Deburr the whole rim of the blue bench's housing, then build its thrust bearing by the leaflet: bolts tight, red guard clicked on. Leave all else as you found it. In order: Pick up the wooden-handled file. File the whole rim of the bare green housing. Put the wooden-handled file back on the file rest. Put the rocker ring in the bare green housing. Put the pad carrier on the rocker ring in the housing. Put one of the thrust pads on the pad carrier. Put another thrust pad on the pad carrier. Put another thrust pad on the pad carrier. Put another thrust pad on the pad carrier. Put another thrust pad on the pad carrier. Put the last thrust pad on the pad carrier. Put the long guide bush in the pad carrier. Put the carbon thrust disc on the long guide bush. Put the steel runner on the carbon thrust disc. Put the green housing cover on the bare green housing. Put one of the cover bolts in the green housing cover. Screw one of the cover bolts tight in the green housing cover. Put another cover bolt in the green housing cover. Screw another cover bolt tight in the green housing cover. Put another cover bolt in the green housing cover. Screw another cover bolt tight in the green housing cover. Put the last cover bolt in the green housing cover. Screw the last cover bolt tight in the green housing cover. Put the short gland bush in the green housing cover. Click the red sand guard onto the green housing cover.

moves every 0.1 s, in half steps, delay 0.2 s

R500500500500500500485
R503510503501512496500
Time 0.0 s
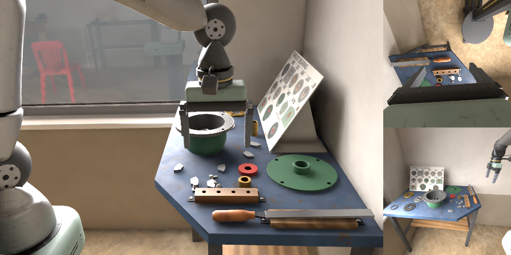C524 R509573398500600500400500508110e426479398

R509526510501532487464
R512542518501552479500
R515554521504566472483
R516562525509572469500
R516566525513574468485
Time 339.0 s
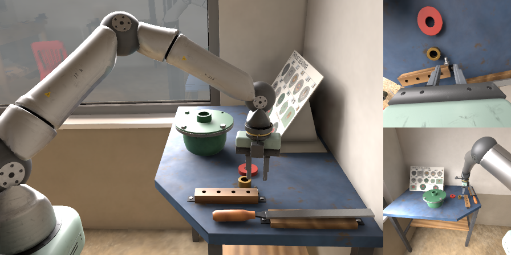C524 R538621440500600500597500477032e458521446

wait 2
R498518500500492500500
R496538501500484500500
R499542502500486500500
R500536500
R500532500500498500500
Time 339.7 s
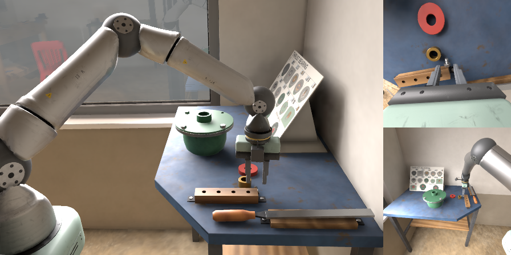C524 R538627440500600500599500484032e460524446

R500528500
R500516500
hold
hold
R500500502500500500481
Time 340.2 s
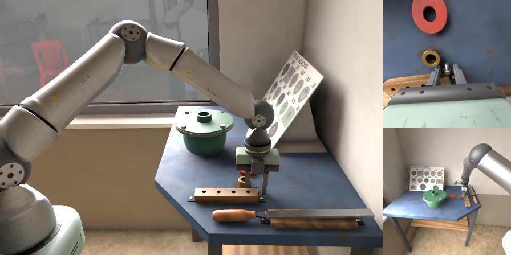C524 R538633440500600500599500486032e462526447

hold
hold
hold
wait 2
R500484500
R504468501500496500500
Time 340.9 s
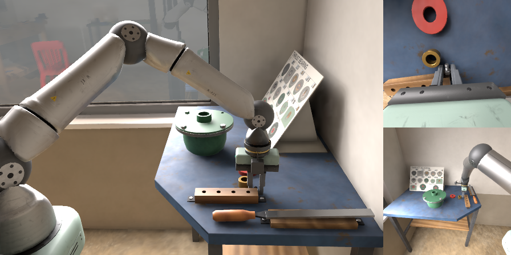C524 R538633441500600500599500486018e462527447

R516464508500482500500
R533472517500464500500
R549482525500448500500e526520490
R556492530500440500500
R550504529500446500500
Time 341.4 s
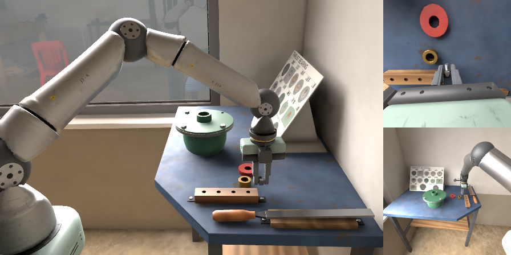C524 R545625444500600500599500512018e464526444

R538514520500458500500
R521526511502476500500
R509532504
R502528501500498500500
R500520502
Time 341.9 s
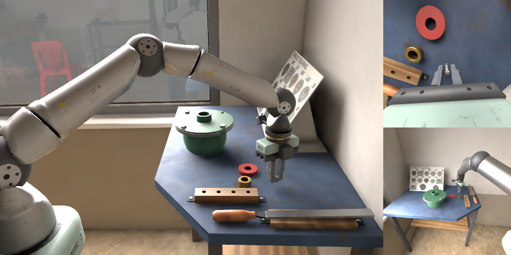C524 R553631449499600500590501543018e471535442

R500512500
hold
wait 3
R498502499
hold
hold
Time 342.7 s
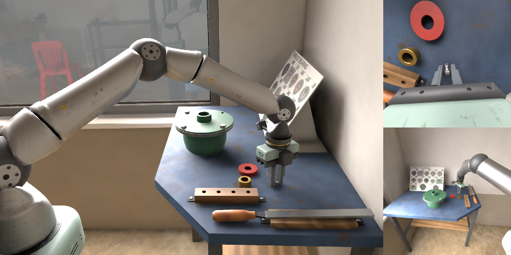C524 R554633449499600500590501543018e472536442

hold
R500502500500500500513
hold
hold
hold
hold
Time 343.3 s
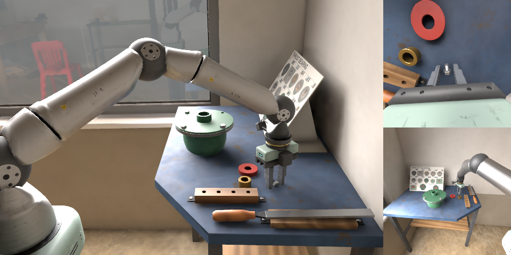C524 R553634449499600500590501543031e472536442

hold
R500478500
R500458500
R500454500502500501500
R502460500509500504500
R503468495528500514500
R504474491546500522500
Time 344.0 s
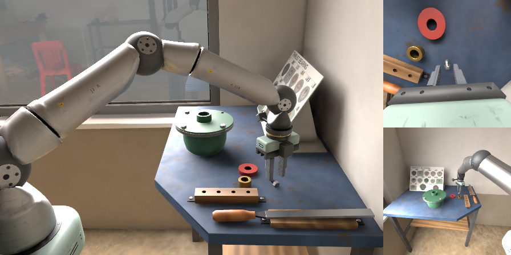C524 R553625449498600503590501543031e471531440

R505482486558502527500
R506486490565500530500
R507492488565500530500
R507498486560500529500
R504504491544500520500
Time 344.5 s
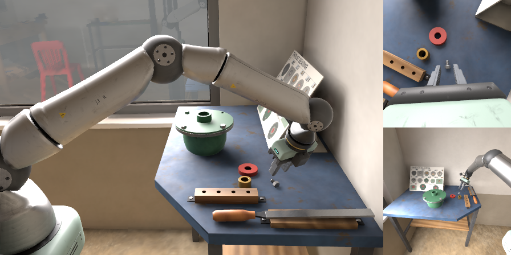C524 R555620446475582552590500543031e487535415

R503512493528500512500
R500508498514500507500
hold
hold
hold
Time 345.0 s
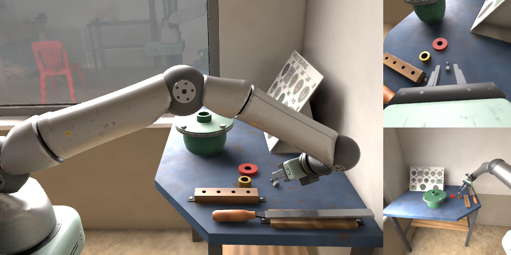C524 R555621444467564569590500543031e493544405

hold
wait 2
R496518507500504500500
R493536514502506500500
R492538516502504500500
R495532512e499514515
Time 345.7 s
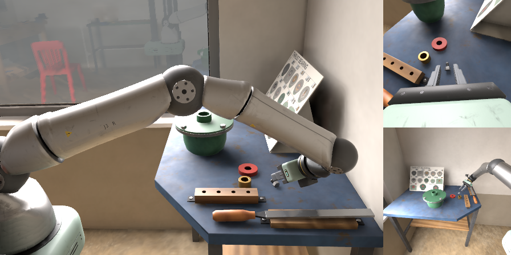C524 R555625446468564570591500541031e493545405

R495526512
R496524511
R497514505
R498504500500502500500
hold
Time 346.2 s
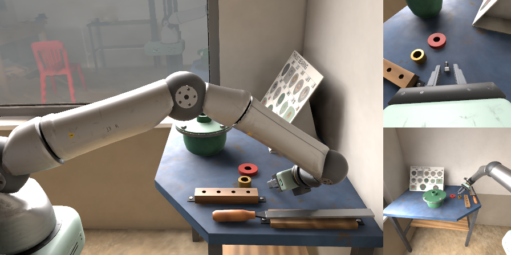C524 R553632449469564570591500541031e493548408

hold
R500500502500500500482
hold
hold
hold
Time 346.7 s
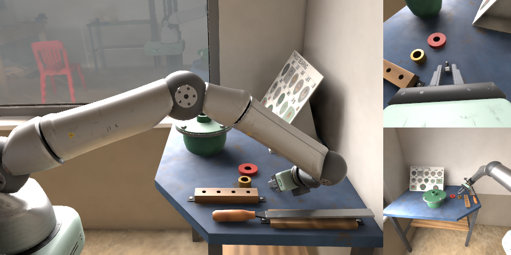C524 R553632449470564571592500540018e493548408

hold
R500500500500500500494
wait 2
R499476502500498498500
R496452509502494491500
R488440529509482475500
R481440550513470460500
R473442566516462447500
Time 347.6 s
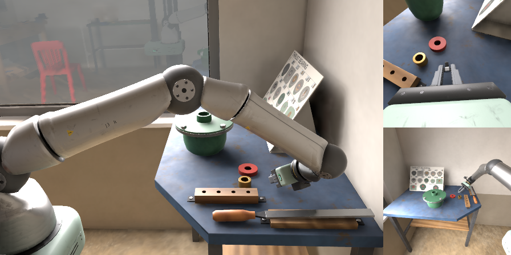C524 R553625450471564571590494543018e491540409

R470448573518456438500
R469454577518452436500
R469458579516452437500
R469460577513452435500
R469464577513452435500
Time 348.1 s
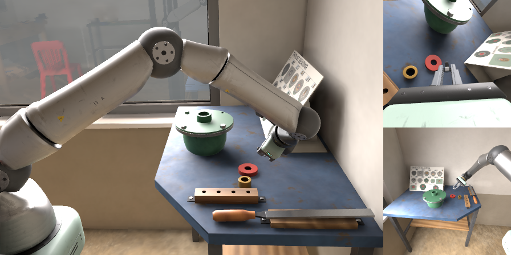C524 R545610470478567571549445567018e480523416

R469466577511452436500
R469470577511452434500
R467472578509450434500
R469474577507450435500
R471476579505452435500e467482526
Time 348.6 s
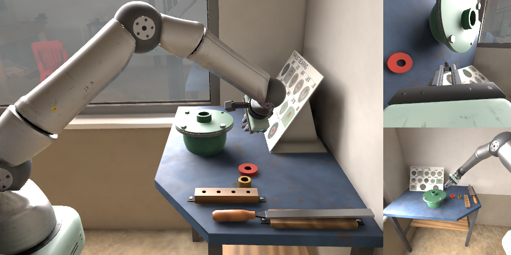C524 R536601492489569571474429565018e470513421

R469480577503452436500
R469484577503450436500
R469490575501450436500
R472500572500454438500
R474508566500458447500
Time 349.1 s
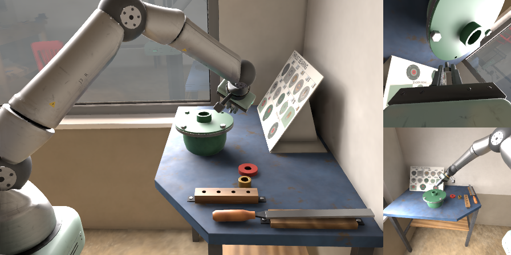C524 R528595513499571571413464534018e463510428

R483520543499472463500
R490524525499484480500
R496514509500494490500
R499504502
R500500498500500500500
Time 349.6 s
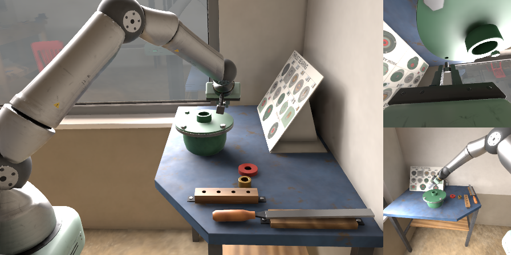C524 R523599526504571570400499507018e462512432

hold
hold
hold
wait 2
R500504500
R500508500
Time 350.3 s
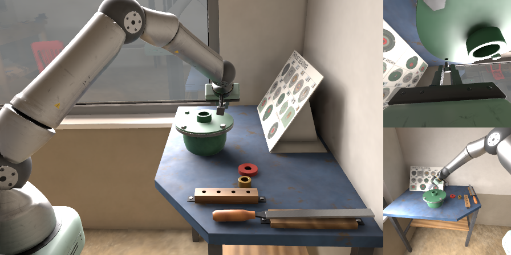C524 R523600526505571570400500507018e462512432

R500512500
R500514500
R500516500
R500514500
R500508500
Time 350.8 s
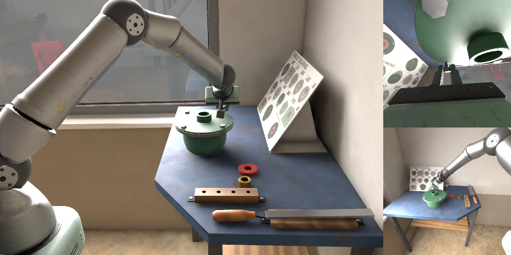C524 R523603526505571570400500507018e464514432

hold
hold
R498500500500500500511
hold
R500500500498498499500
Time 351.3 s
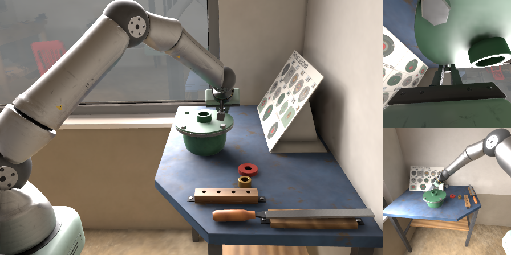C524 R523604526505571571400500507029e464514432

R500500502479484489500
R500500500458472479500
R498500500449464477500
R501498498450462479500
R502498500449460483500
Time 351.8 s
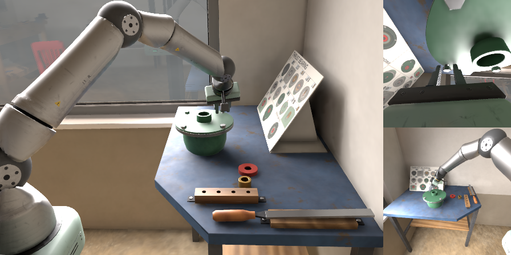C524 R522604526503586551402511487029e457517442

R500498500449458485500
R500502502455462490500
R500502502462468497500
R502504500469462497500
R501504498480432494500
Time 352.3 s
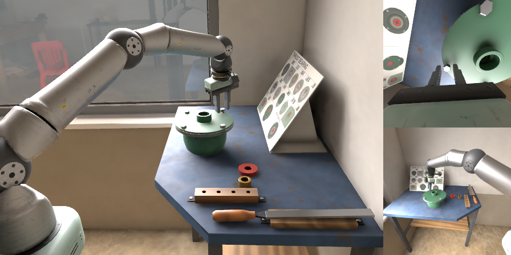C524 R522603526502599511415507448029e458537456

R500502498493402496500
R500500498497388497500
R500500500497398497500
R500500502500440498500
R500500500500480500500
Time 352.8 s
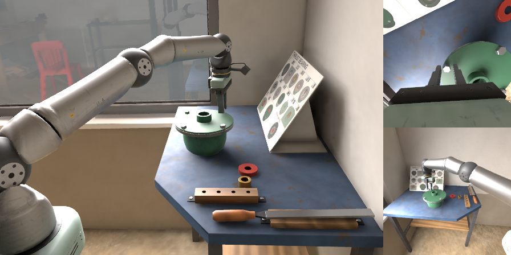C524 R522604526503600502484503401029e461544457

hold
hold
R500500500500510500471
R502500500502550501500
R500500502503592503500
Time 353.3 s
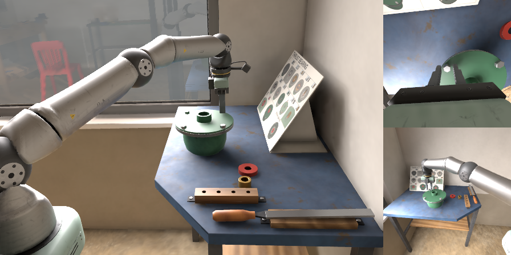C524 R523604526502600502490503401029e461544457

R500500500503610503500
R500502500503614503500
R500500500503614503500
R500500500503614503500
R500500500503614503500
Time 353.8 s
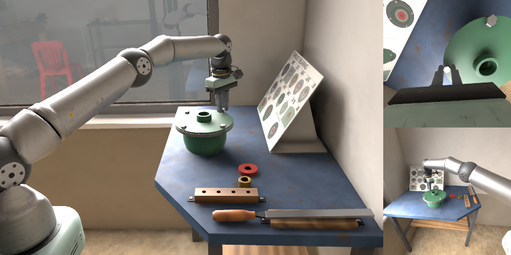C524 R523604526502600503411503455018e460544458

R500500500503612503500e493506512
R500500500503612503500
R500500500503614503500
R500500500503614503500
R500500500503612503500
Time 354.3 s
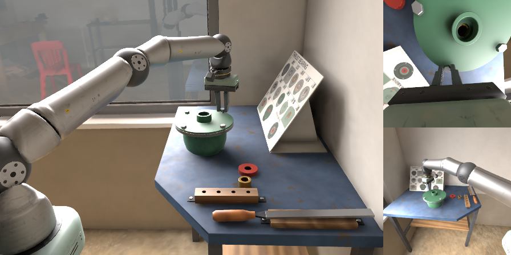C524 R523604526503600503419501558017e458544459

R500500500503612503500
R500500500503614505500
R500500500503614505500
R500500500505614503500
R500500500505614503500
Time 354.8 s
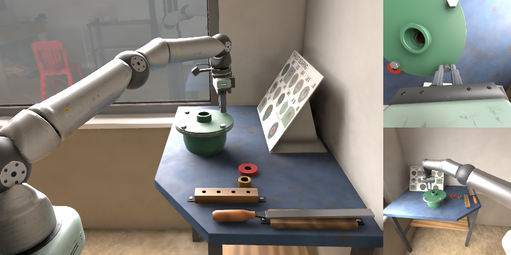C524 R523604526502600502514498599017e458547460

R500502500503614503500
R500502500503614503500
R500502502502612501500
R500502502502612501500
R500502502503614503500
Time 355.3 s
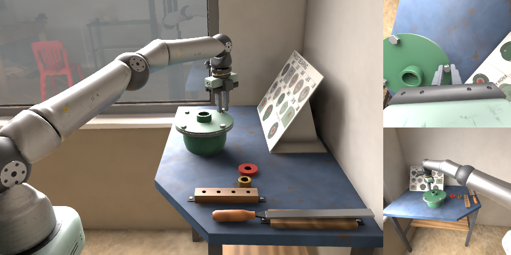C524 R523604526502600502594497533017e457548461

R500502502505614503500
R500502502502604501500
R500502502502564501500
R500502502502522500500
R500502502500504500500
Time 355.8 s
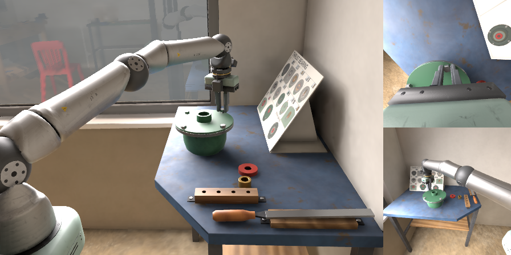C524 R523604526502600502583500444017e457548461

hold
hold
R500502502500450498510
R500502502499402496500
R500500500497388497500e496498501
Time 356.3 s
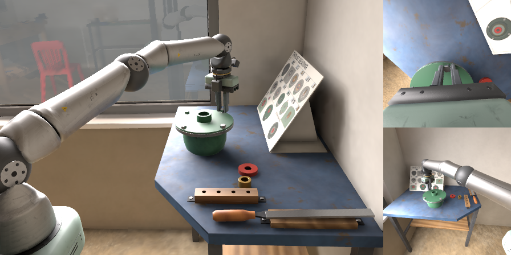C524 R523604526502600502590499456027e457548461

R500498498497386497500
R500502500498386499500
R500500500498386499500
R502500500497388497500
R500498500497388497500
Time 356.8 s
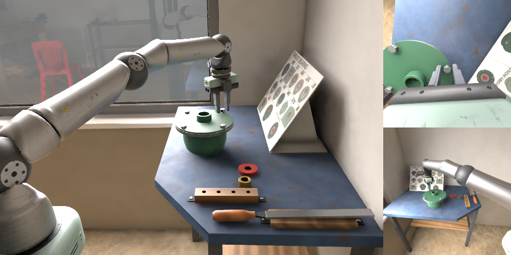C524 R523605526502600503581497559027e457547461

R500498500497386497500
R500500500497386497500
R500500500497388497500
R500500500497386497500
R500500500498386499500
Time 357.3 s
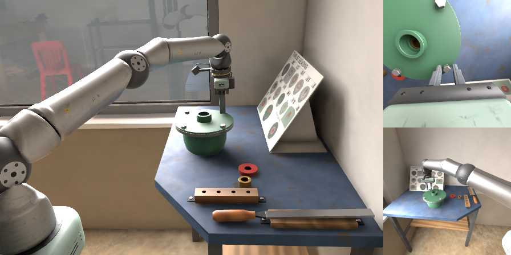C524 R523604526503600503485498599027e458546460

R498500500497388497500
R500502498497388497500
R500500500497386497500e500502500
R502500500497386497500
R498500500497388497500
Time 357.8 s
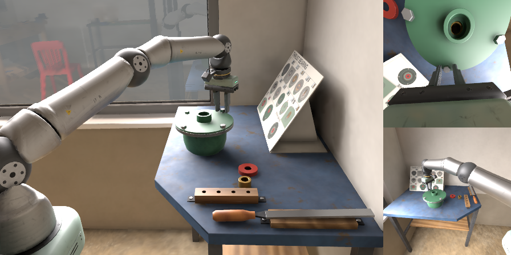C524 R523604526502600503405501532027e459545459

R500498500497388497500
R502500500497386497500
R500500500497386497500
R500498500497386497500
R500500500497388497500
